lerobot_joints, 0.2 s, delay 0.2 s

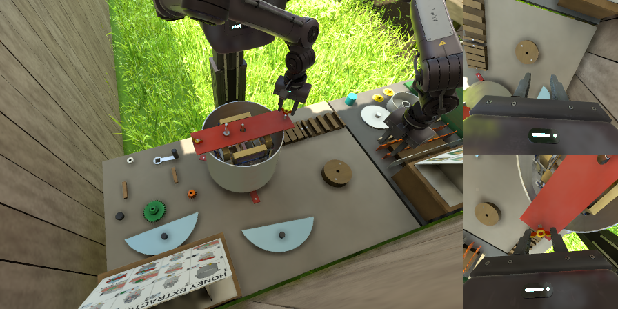R joints 115 -6 -114 105 -58 17 -115, 344 85 308, 0 0 -100, -70 -72 0, 39. L joints 108 33 -129 65 -70 26 41, 603 316 324, 0 0 -100, 99 16 0, 39. Torso joints 812. Base. Camera 841 -281 945, -50 15 -85, 31 95 -1
{"right_j1.pos": 114.5, "right_j2.pos": -6.4, "right_j3.pos": -114.0, "right_j4.pos": 104.7, "right_j5.pos": -58.3, "right_j6.pos": 16.6, "right_j7.pos": -115.0, "right_grip.pos": 35, "left_j1.pos": 108.2, "left_j2.pos": 32.7, "left_j3.pos": -128.6, "left_j4.pos": 64.8, "left_j5.pos": -70.3, "left_j6.pos": 25.6, "left_j7.pos": 40.7, "left_grip.pos": 36, "t1.pos": 812.1, "forward.pos": 0.0, "left.pos": 0.0, "turn_left.pos": 0.0}

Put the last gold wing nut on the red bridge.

{"right_j1.pos": 113.4, "right_j2.pos": -6.6, "right_j3.pos": -114.9, "right_j4.pos": 104.0, "right_j5.pos": -57.6, "right_j6.pos": 16.0, "right_j7.pos": -115.6, "right_grip.pos": 1, "left_j1.pos": 108.2, "left_j2.pos": 32.7, "left_j3.pos": -128.6, "left_j4.pos": 64.8, "left_j5.pos": -70.3, "left_j6.pos": 25.6, "left_j7.pos": 40.7, "left_grip.pos": 36, "t1.pos": 812.1, "forward.pos": -0.1, "left.pos": -0.1, "turn_left.pos": 0.0}
